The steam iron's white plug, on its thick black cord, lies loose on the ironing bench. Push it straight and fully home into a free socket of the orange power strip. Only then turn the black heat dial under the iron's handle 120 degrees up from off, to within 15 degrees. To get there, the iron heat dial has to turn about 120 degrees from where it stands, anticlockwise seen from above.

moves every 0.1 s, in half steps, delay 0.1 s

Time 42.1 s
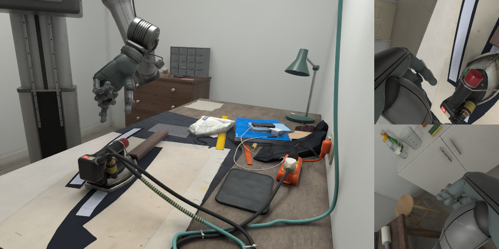C518 R265518324571539441429541442114t518487647i525624648m505625649r485625645l467623622e209490449 L452546418507574433586461467050t518491648i518398649m507448588r488452578l474453571e461526516

hold
L501496502
hold
hold
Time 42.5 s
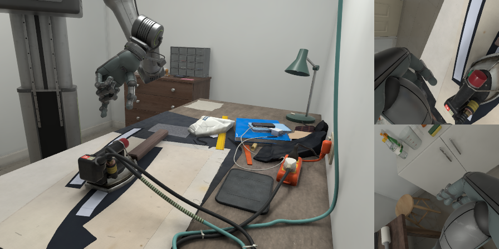C518 R264518324571539441429542443114t518487647i525624648m505625649r485625645l467623622e209490448 L452545418506573432587463468050t518491648i518398649m507448588r488452578l474453571e463526518

hold
hold
hold
hold
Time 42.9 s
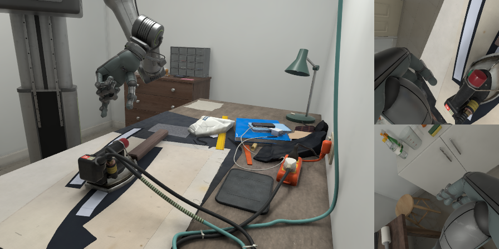C518 R264518324571539441429541443114t518487647i525624648m505625649r485625645l467623622e209490448 L452545418506573432587463468050t518491648i518398649m507448588r488452578l474453571e463526518

hold
hold
hold
hold
